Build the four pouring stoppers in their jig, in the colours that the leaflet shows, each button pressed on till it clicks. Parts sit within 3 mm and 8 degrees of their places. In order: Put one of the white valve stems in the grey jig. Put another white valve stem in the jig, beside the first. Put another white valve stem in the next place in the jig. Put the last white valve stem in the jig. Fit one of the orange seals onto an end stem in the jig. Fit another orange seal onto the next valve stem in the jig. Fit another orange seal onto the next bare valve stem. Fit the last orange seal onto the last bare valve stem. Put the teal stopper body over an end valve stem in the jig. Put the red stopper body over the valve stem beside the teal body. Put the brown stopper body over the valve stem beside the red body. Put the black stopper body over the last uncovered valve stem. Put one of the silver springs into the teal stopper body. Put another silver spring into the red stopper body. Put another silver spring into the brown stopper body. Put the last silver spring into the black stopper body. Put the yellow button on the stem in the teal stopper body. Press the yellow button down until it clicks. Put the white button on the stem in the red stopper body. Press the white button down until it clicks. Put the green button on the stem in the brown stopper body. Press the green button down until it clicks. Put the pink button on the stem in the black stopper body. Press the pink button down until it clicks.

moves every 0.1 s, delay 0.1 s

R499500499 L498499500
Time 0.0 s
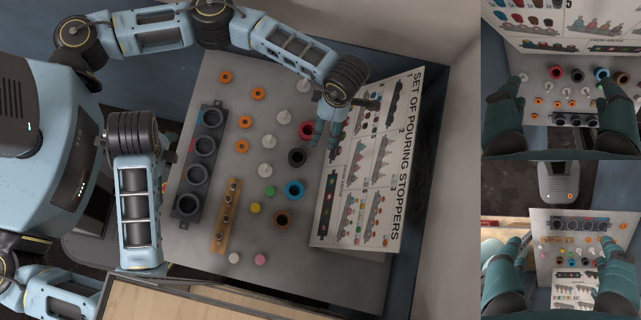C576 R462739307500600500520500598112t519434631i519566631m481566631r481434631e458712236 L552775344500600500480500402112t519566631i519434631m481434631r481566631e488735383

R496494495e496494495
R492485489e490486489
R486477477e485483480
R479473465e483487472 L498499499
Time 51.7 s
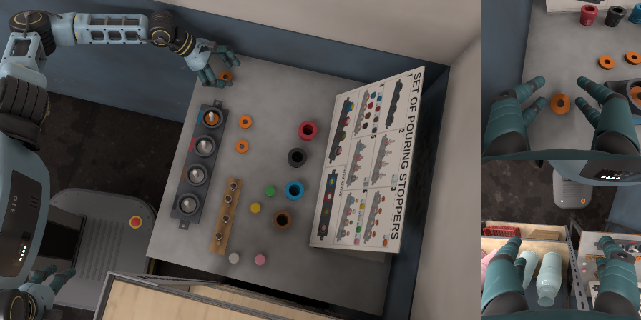C576 R417739241500600500517500599112t519434631i519566631m481566631r481434631e415718173 L494818390572564474467500406045t519531631i519469631m481469631r481531631e379773396

hold
hold
hold
hold
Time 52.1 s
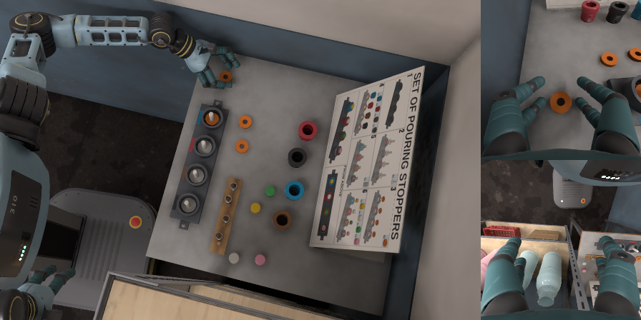C576 R416739241500600500517500599112t519434631i519566631m481566631r481434631e415718173 L494819390572564475467500406045t519531631i519469631m481469631r481531631e379773396

L499500499t500489500i500512500m500512500r500488500
hold
L499499499t500489500i500511500m500512500r500488500
Lt500498500i500504499m500505499r500495499
Lt500500499i500502499m500505498r500496498
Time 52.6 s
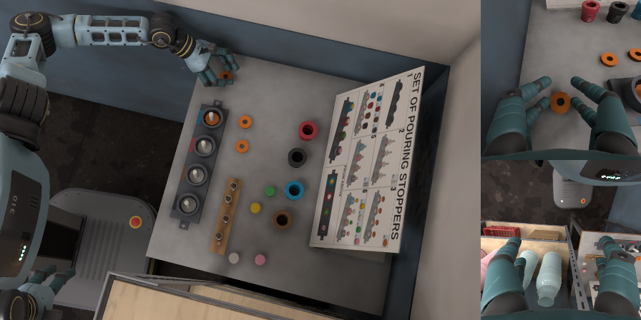C576 R416739241500600500517500599112t519434631i519566631m481566631r481434631e415718173 L494819390572564475467500406025t519520631i519480631m481475632r481523632e379773396

L499498499
L499489499500501500500
L498477497500503500500
L496465487500507500500
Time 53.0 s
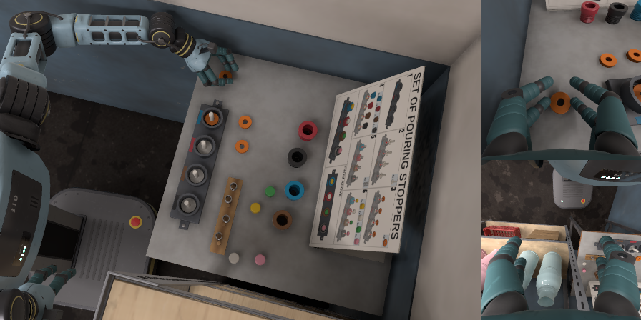C576 R417739241500600500517500599112t519434631i519566631m481566631r481434631e415718173 L494816390572564474466500406023t519520630i519482630m481476631r481523631e378772396

L493459474500511500500
L489462458500514500500
L486468447500515499500
L484476440500516500500
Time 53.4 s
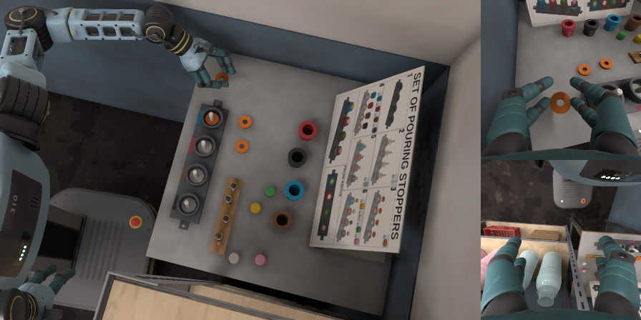C576 R416739241500600500517500599112t519434631i519566631m481566631r481434631e415718173 L491804380568564466455500411023t519520630i519482630m481476631r481523631e377770397

L484481437500517500500
L484485436499517500500
L483487436499517500500
L483491437499516500500e510492506
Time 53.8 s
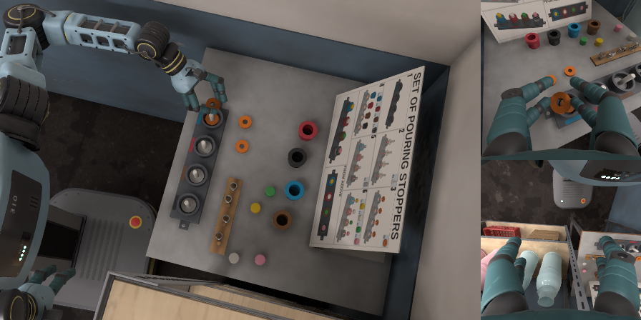C576 R417739241500600500517500599112t519434631i519566631m481566631r481434631e415718173 L485797356560564452437500422023t519520630i519482630m481476631r481523631e377768398

L484496441500515500500
L487504453499513500500
L491510468499510500500
L495511483
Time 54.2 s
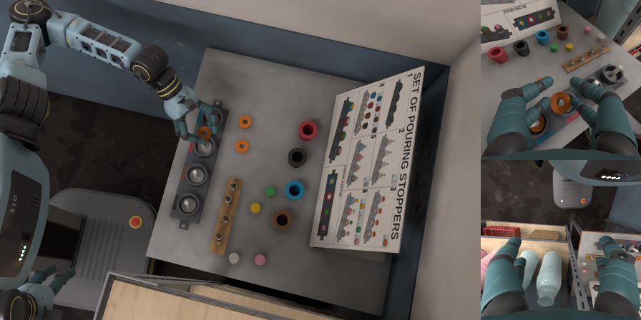C576 R416739241500600500517500599112t519434631i519566631m481566631r481434631e415717173 L480798339552564444426500433023t519520630i519482630m481476631r481523631e381766400

L497509493
L498505498
L499502499500501500500
hold
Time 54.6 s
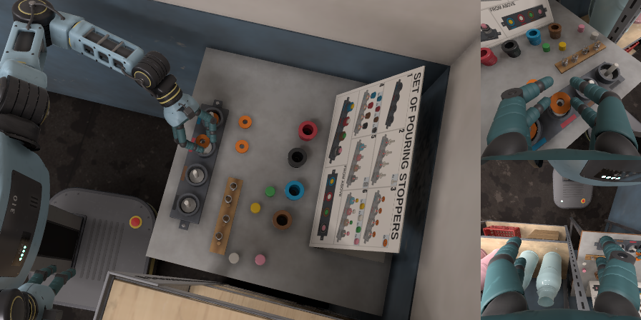C576 R416739241500600500517500599112t519434631i519566631m481566631r481434631e415717173 L480801337550564442425500434023t519520630i519482630m481476631r481523631e382766400

hold
hold
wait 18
L499500500
L499505500
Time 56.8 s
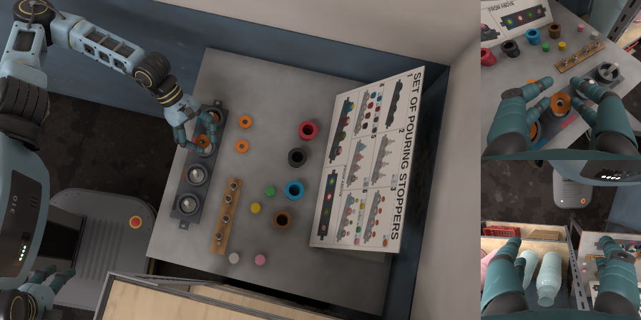C576 R416739241500600500517500599112t519434631i519566631m481566631r481434631e415717173 L480801337550564442424500435023t519520630i519482630m481476631r481523631e382766400

L499511501
L499515501
L499517500
L499517500
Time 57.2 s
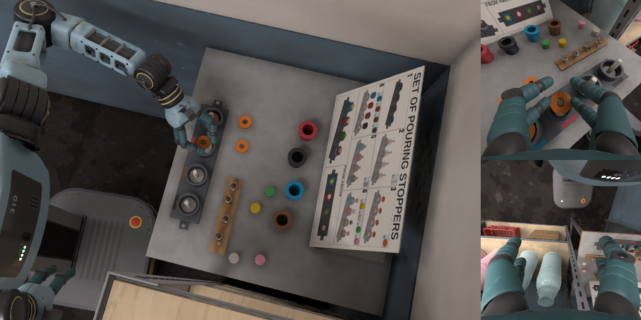C576 R416739241500600500517500599112t519434631i519566631m481566631r481434631e415717173 L480804338550564442424500435023t519520630i519482630m481476631r481523631e382766400

L498516500
L498511500
L499505500
hold
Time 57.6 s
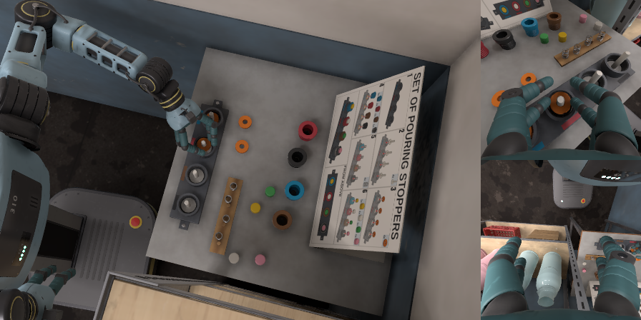C576 R416739241500600500517500599112t519434631i519566631m481566631r481434631e415717173 L480810338550564442424500435023t519520630i519482630m481476631r481523631e382767400

hold
L499499499
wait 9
Lt500503501i500497501m500501500r500499500
Lt500508501i500491501m500496500r500504500
Lt500510501i500488501m500493500r500508500
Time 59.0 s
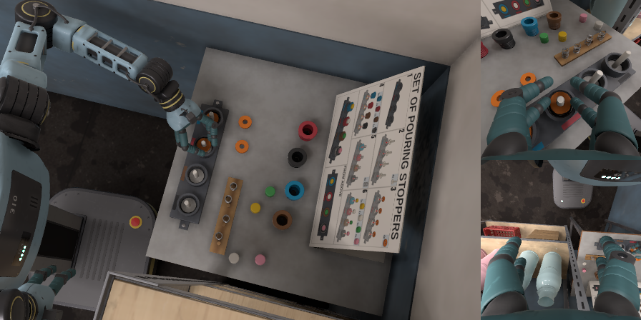C576 R416739241500600500517500599112t519434631i519566631m481566631r481434631e415717173 L480810338550564442424500435028t519523630i519479631m481475631r481524631e382767400

Lm500493500r500508500
Li500494500m500496500r500505500
hold
hold
hold
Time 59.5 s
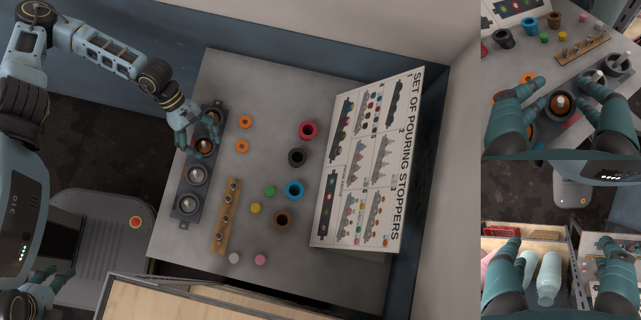C576 R416739241500600500517500599112t519434631i519566631m481566631r481434631e415717173 L480810338550564442424500435045t519531631i519469631m481469631r481531631e382767400

hold
L499489500
L500478500
L504468500500504500500
L511466500500509500500
L526481499500515500500
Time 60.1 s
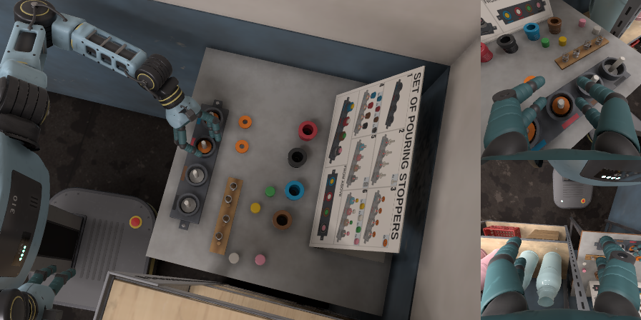C576 R416739241500600500517500599112t519434631i519566631m481566631r481434631e415717173 L481802338549564441423500436045t519531631i519469631m481469631r481531631e385765401

L541500500499519500500
L547517505500518499500
L545524509501516499500e554510488
L538526508501514499500e543534476
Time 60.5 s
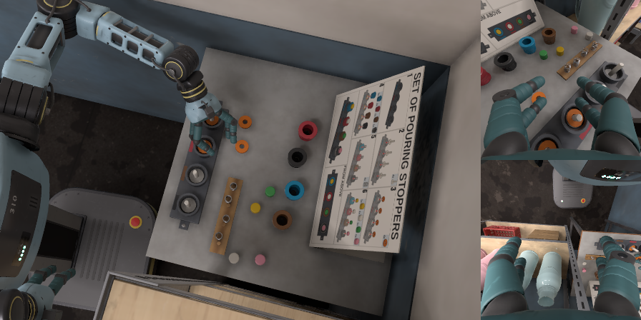C576 R417739241500600500517500599112t519434631i519566631m481566631r481434631e415717173 L494803338535564432411499454045t519531631i519469631m481469631r481531631e405761402

L528525501500513499500
L518522498500510499500
L509516497501506499500
L503511498
